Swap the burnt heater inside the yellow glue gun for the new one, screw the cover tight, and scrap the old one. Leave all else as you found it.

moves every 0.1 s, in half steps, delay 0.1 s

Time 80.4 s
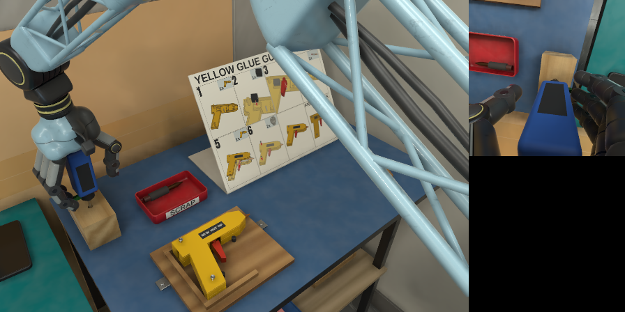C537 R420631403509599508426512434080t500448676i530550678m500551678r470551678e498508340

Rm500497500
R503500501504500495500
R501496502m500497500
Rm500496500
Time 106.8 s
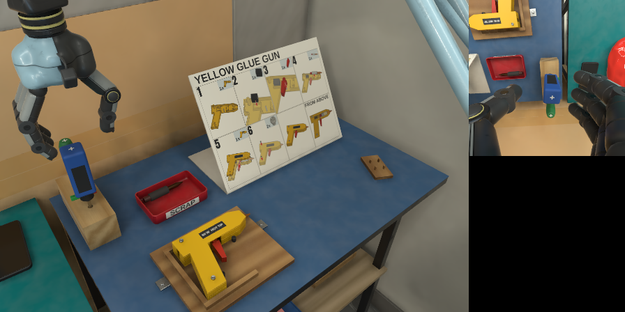C537 R428592391500600501414500450079t500448676i530550678m500550678r470550678e514484328

R557486449
R541490462
R522496481
hold
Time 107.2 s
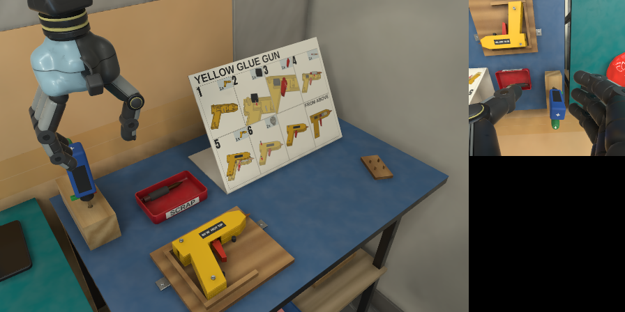C537 R440590381499600501414500450079t500448676i530550678m500550678r470550678e524472319

hold
hold
hold
hold
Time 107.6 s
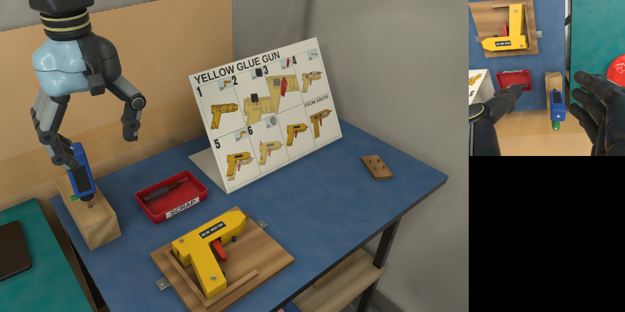C537 R440590381500600500414500450079t500448676i530550678m500550678r470550678e525472318

hold
hold
hold
hold
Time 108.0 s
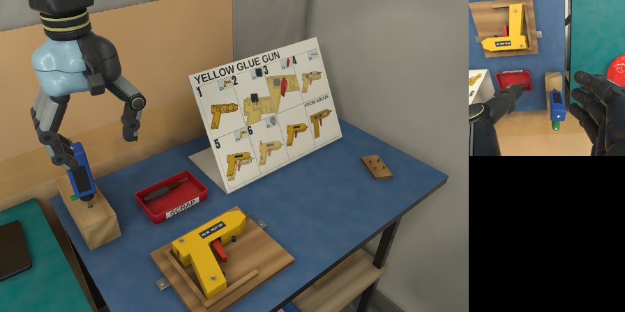C537 R440590381500600500414500450079t500448676i530550678m500550678r470550678e525472318

hold
hold
hold
hold
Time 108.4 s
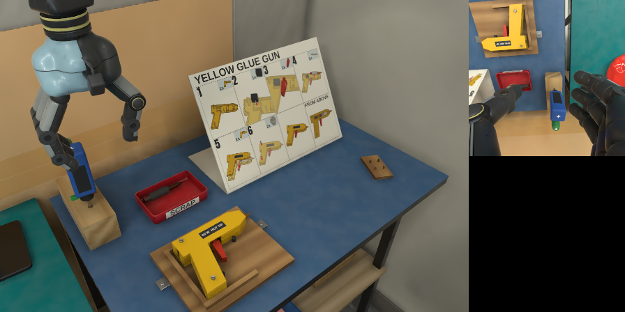C537 R440590381500600500414500450079t500448676i530550678m500550678r470550678e525472318

done
